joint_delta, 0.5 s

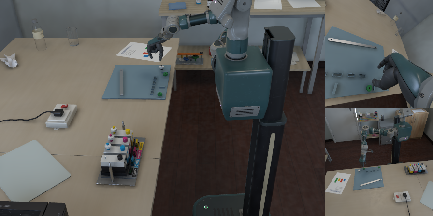R joints 71 115 -83 106 75 -45 33, 345 -596 884, 0 0 -100, 85 -52 0, 22, tips 15 21 125, 15 73 126, 6 43 74, -10 40 66, -21 39 60. Torso joints 602. Base. Camera 311 1151 1768, 1 -82 -57, -100 3 -5

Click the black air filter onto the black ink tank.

R495456385326562624420501t500500500i500500500m500500500r500500499l500501499 T501 B500500500
